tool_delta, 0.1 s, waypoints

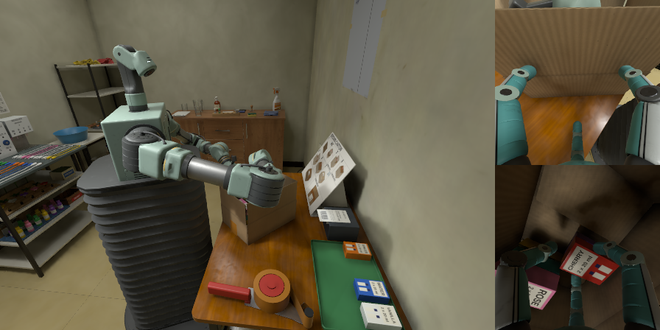R 39 603 783, 0 100 0, 59 0 -81, 62, tips 0 -43 147, 33 17 147, -33 17 147. L -47 561 905, 47 53 -71, -57 -43 -70, 135, tips 0 75 147, 66 -38 146, -65 -38 147. Base. Camera 662, -1 44 90, 100 3 0

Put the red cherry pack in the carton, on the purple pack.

R500501501500500501498t500500500i499500500m501500500 L500500500499499499501t500500500i500499500m500501500 B500500500
